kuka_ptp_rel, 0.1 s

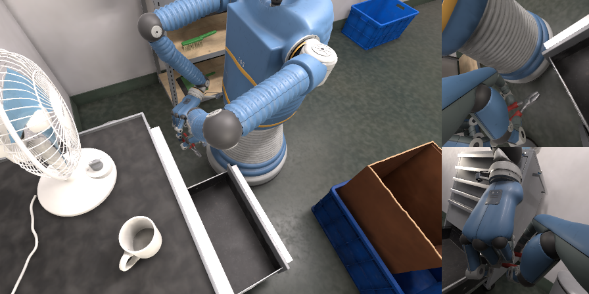R joints 90 -9 9 124 -21 96 -6, 453 2 360, 33 44 -83, 81 32 49, 26, tips 26 40 198, 27 113 199, 11 71 102, -19 68 91. L joints 96 20 43 118 71 28 112, 446 56 334, 53 -17 -83, 83 32 46, 22, tips 30 -41 176, 31 -106 178, 11 -72 102, -19 -69 90. Torso joints 73. Camera 651 765 1453, -26 -47 -84, -90 44 3

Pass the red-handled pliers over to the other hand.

R: GRIP(11.4)
L: GRIP(7.7)
L: SET_thumb({thumb_x -0.5, thumb_y 9.1, thumb_z 2.5})
L: SET_index({index_x -1.5, index_y -9.5, index_z 3.5})
